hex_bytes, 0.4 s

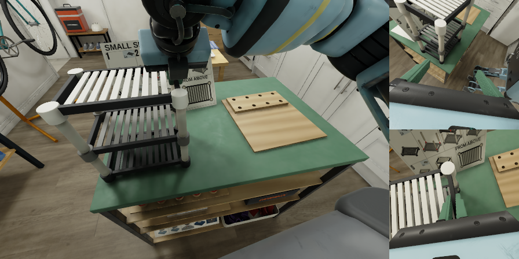R -45 170 330, -13 82 55, 98 1 20, 9. L -339 167 89, 62 66 42, 56 1 -83, 110. Base. Head -17 46. Camera 436, 0 72 69, 100 0 0

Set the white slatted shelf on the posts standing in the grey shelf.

7AF80487A7F27FE7F0FFF800800800800800800000800800800800800
